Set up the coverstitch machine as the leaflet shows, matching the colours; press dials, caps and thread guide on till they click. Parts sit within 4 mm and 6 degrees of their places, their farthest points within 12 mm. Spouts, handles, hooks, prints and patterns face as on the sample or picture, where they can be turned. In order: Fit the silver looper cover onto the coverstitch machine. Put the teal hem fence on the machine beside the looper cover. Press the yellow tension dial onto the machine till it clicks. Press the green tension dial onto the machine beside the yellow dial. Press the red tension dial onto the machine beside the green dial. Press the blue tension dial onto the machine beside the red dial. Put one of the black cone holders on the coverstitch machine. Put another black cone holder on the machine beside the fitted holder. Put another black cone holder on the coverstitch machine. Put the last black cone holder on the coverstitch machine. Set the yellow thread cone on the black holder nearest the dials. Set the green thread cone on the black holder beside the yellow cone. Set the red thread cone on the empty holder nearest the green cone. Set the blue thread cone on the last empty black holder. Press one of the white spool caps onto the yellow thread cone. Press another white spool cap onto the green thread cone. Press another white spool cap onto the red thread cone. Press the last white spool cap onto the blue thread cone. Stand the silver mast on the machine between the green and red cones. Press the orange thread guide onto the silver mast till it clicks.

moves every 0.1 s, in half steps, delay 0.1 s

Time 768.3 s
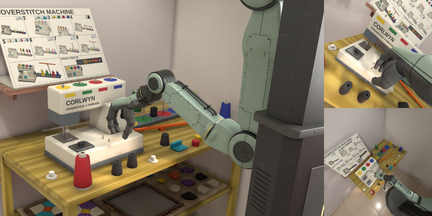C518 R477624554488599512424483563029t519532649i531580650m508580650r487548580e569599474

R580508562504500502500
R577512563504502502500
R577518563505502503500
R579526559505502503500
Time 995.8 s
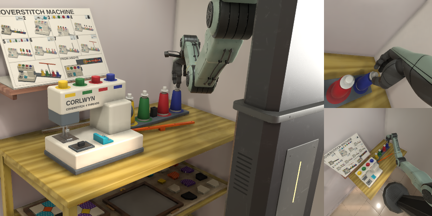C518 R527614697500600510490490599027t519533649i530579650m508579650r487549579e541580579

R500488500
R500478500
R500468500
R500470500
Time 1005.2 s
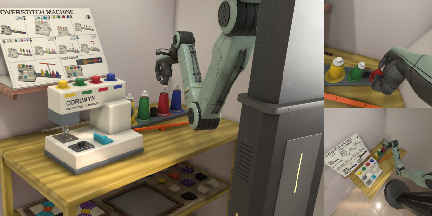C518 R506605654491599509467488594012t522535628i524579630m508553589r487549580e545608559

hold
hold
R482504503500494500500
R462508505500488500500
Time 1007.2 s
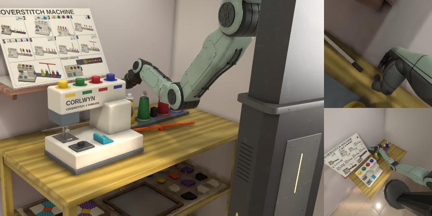C518 R449641661485599501422488561012t522535628i524579630m508553589r487549580e526595572

R463518468502512501500
R467520473499514502500
R474520481499516502500
R481522488498518503500
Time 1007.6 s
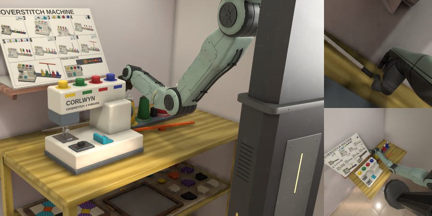C518 R440645654485599502427487567012t522535628i524579630m508553589r487549580e523598566

R488520493498516503500
R494516499498512503500
R496512500499510502500
R497508501499508502500
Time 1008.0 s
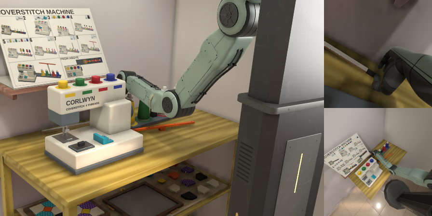C518 R437650653483599503436487576012t522535628i524579630m508553589r487549580e522599563

R499504502
R499502502500502500500
R499502502500502500500
hold
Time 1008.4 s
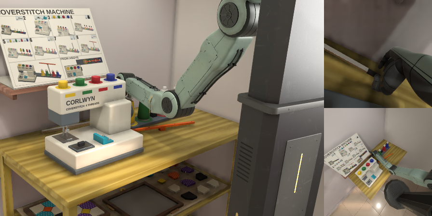C518 R437651653483598503439487578012t522535628i524579630m508553589r487549580e521599563

hold
hold
R501504498
R499510497
R497514493500502500500
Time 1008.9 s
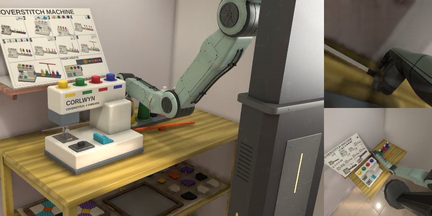C518 R437652653483598503439487578012t522535628i524579630m508553589r487549580e521599562

R497512493
R498510496
R498508499t500501500i500499500
R498506499t500504500i500495500
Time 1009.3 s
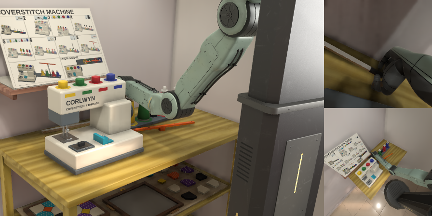C518 R436654652483598503440487579012t522535628i524579630m508553589r487549580e521599562

hold
Ri500495500
Ri501495500
Rt500501500i501495500
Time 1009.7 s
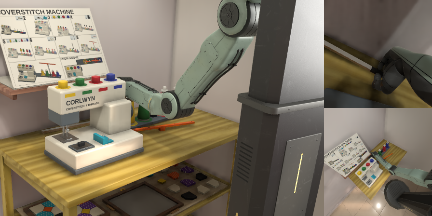C518 R436655652483598503440487579006t522538628i524574630m508553589r487549580e521599562

Rt500502500i501495500
Rt500499500i500500499
Rt500501499i500498498m500500498r500500497
Rt500502499i500497498m500500496r500500496
hold
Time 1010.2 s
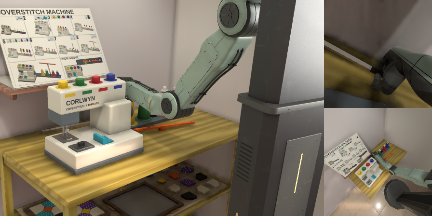C518 R436655652483598503440487579004t522538628i524571630m508553589r487549579e521599562

Rt501504499i501496499m500500496r500500496
Rm500500496
Rm500500496r500500497
Rt500504499m500500496r500501497
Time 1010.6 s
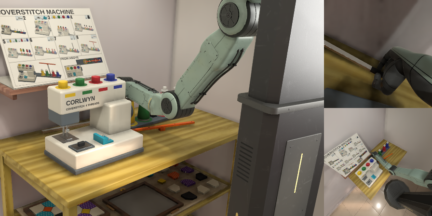C518 R436655652483598503440487579003t523539628i525570630m508553583r487549574e521599562

Rm500500496r500501497
hold
Rm500500497r500501497
R500498500500498500500
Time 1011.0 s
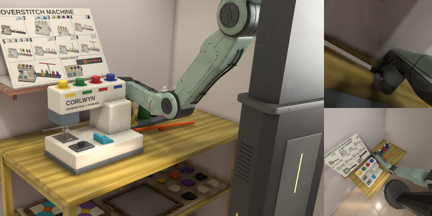C518 R436655652483598503440487579003t523539628i525570630m508553579r487550571e521599562

R503492499500496500500m500501498r500501498
R504486500498494499500
R506480501499494497500
R507474504503494495500
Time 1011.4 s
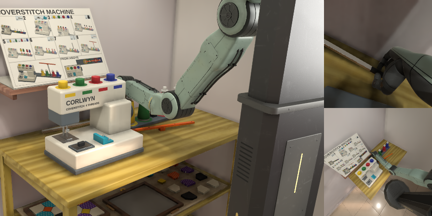C518 R436654651483599502438488577004t523539628i525570630m508554576r487551568e521599562

R511476505501492494500
R512480507503494492500
R513484510504496493500
R516488512504496493500
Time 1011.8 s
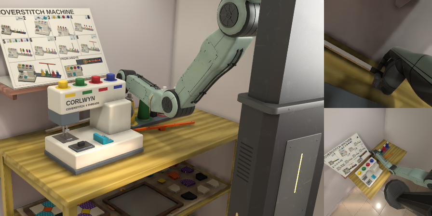C518 R439649653488599503434489574004t523539628i525570630m508554576r487551568e521598563

R522490518504496493500
R527494524503498492500
R530496531500500493500
R533498534498502496500
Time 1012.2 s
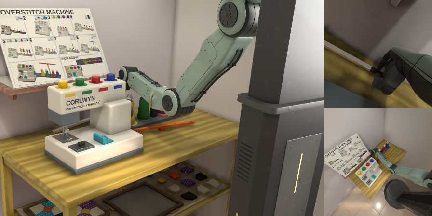C518 R444647657493600506432491572004t523539628i525570630m508554576r487551568e522597565

R533500534497504498500
R536502534496504500500
R536500534496504500500t501505498i500496498r500501499
R536500534
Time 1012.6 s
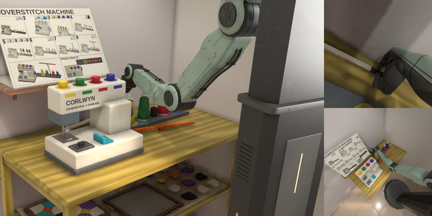C518 R451647664495600503433494574004t522539628i525570630m508554576r487551568e523594570

R535500531498502499500
R537498532
R536498534499500497500
R535500531500498496500
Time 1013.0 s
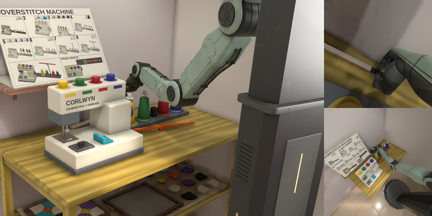C518 R459647672496600502434496575004t522539628i524570630m508554576r487552567e526592575

R535502531501498494500
R533506530500498493500
R530510528
R525512525500500496500
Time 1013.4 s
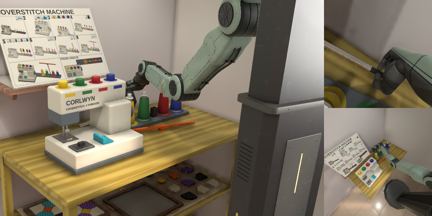C518 R467648679500600501433499574004t523539628i524570630m508554576r487552567e527588581

R521514520500500496500
R517516515500500496500
R513520510
R507516507
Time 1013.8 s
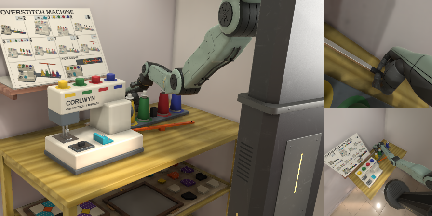C518 R472651683503600501433501574004t523539628i524570630m508554576r487552567e528584585

R506514506
R503510502502498501500
R502506501
R502504501
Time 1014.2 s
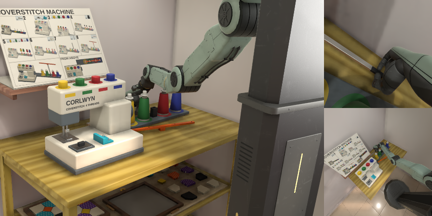C518 R473654685503600502432501574004t523539628i524570630m508554576r487552567e528582586

hold
hold
Rt500504498i500497499
Rt500501500i500499500
Rt500499500i500501500
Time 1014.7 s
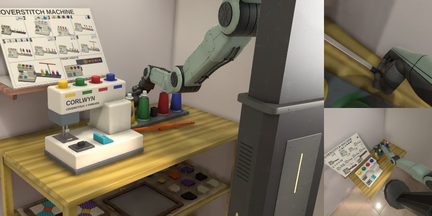C518 R474655685503600502432500573004t522539628i524570630m508554576r487552567e529582586

hold
Rt500499500i500501500
Rt500499500i500501500
Rt500497500i499504500
Rt501493501i499509500m500499504r500499503
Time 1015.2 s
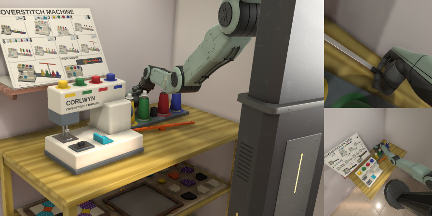C518 R474655685503600502432500573007t522536628i524572630m508554576r487552567e529582586

Rt500496500i499507500m500500507r500499506
Rt500499500m500500507r500499506
Rt500502500m500500507r500499507
Rt500502500m500499506r500499506
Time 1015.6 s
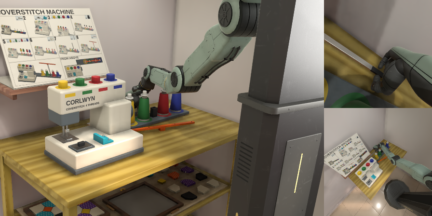C518 R474655685503600502432500573015t522533629i523579630m508553583r487550573e529582586

R500498500m500499505r500498505
R500490500
R499482497
R498478496m500500501r500500501
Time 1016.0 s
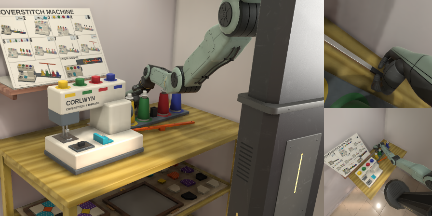C518 R474653685503600502432500573013t522534629i523579630m508552589r487548579e529582586

R495476492498500499500t500499500
R483474478496498500500
R471476463493498500500
R464478452492498502500
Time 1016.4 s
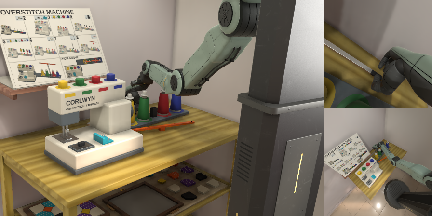C518 R471648681503600500432502573013t522533629i523579630m508552590r487548580e528585584

R459482449491498504500
R452496452493498507500
R450510459494500510500
R453518469494500510500
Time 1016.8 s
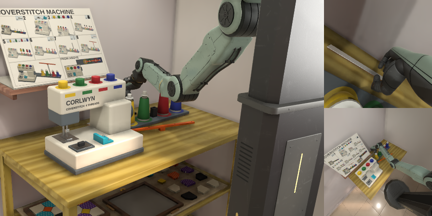C518 R461646670499600495431503572013t522533629i523579630m508552590r487548580e526589579

R464518475496500510500
R474514481497500508500
R484508488499500506500
R492504495
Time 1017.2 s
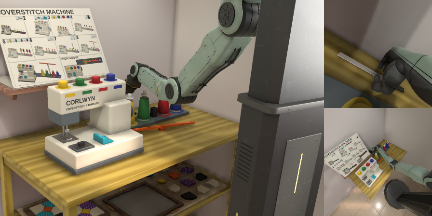C518 R453649665492599492431500572013t522533629i523579630m508552590r487548580e524591576

R495504497
hold
R498500499
hold
hold
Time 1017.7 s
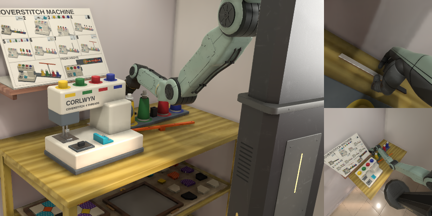C518 R452650664492599492431500572013t522533629i523579630m508552590r487548580e524591575

hold
R501506498499498502500
R501512498
R501516498
R501518498
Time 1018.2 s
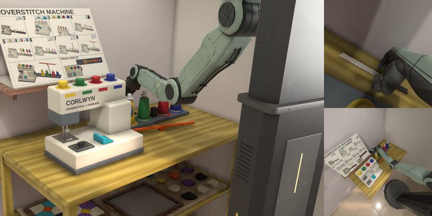C518 R452651664491599491430500571013t522533629i523579630m508552590r487548580e524591576

R500516500
R500512500t500502500i500499500
R502508501t500505500i501496500
hold
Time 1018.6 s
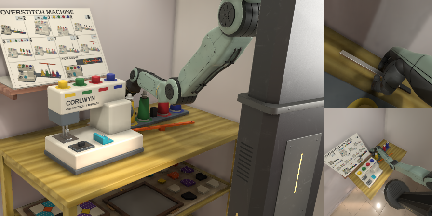C518 R452655664491599491430500571012t522534629i523579630m508552590r487548580e524591576

R500500500i501495500
Ri500496501
Rt500501500i500496501
Rt500496500i500495500
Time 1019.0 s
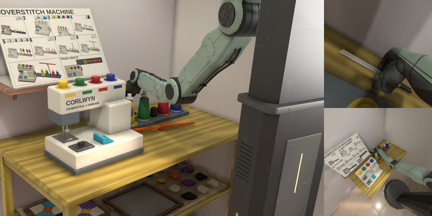C518 R452655664491599491430500571006t522538629i524573631m508552590r487548580e524591576

Rt500496500i501494500
Rt500501499i500498499r500500499
Rt500505499i500498498m500500497r500500497
Rt500506498m500499496r500500496
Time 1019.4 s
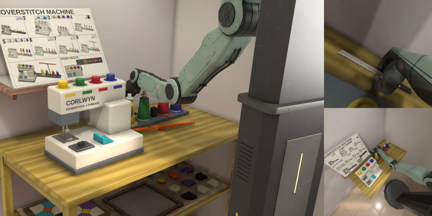C518 R452655664491599491430500571006t522535629i525568631m508552590r487548580e524591576

R500500500t500505499i501496498
Rm500500496r500500497
Ri501495498m500500496r500500497
Rm500500496r500500497
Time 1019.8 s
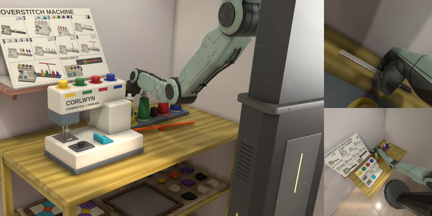C518 R452655664491599491430500571003t522538628i525569630m508552585r487549576e524591576

Rm500500496r500501497
Rm500500496r500501497
hold
Rm500501497r500501497
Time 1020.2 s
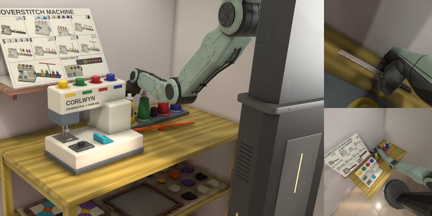C518 R452655664491599491430500571003t522538629i525569631m508552580r487549571e524591576

hold
R500494500
R500488500t501504498m500501499r500501498
R500480500
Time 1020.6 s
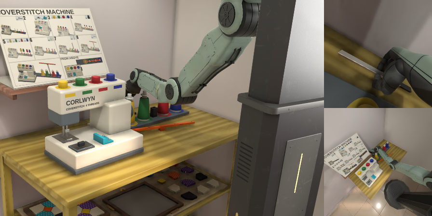C518 R452655664491599491430500571004t522538629i525569631m508553577r487550569e524591576

R502476501
R504470500
R508462503
R516450505500502500500
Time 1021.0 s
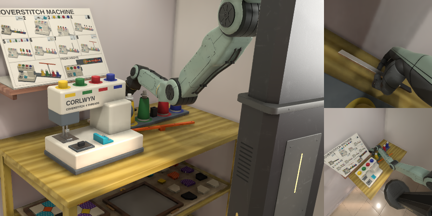C518 R453650664491599492430500571004t523538628i525569631m508554576r487551567e524591575

R523438509498506499500
R531434510499508497500
R539430513501508498500
R551428517498510499500
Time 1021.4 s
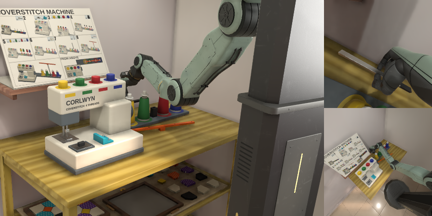C518 R458637666491599492433500574004t523538628i525569631m508554576r487551567e526592575

R560424521498512499500
R569428522498514499500
R577434520498516499500
R583442518497518501500
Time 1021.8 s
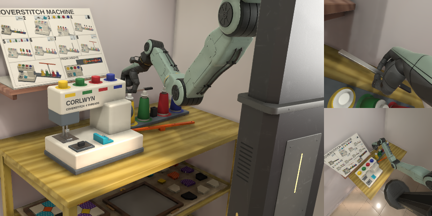C518 R471621670491599493440500580004t523538628i525569631m508554576r487551567e531592578

R589452515497518501500
R597466511496520502500
R601480508496522502500
R605494506498522503500
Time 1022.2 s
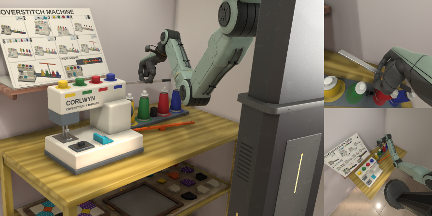C518 R490610673488599493452500588004t523538628i525569631m508554576r487551567e538593579

R605506502497522505500
R604516496497522505500
R600524494498522503500
R598532495499520502500
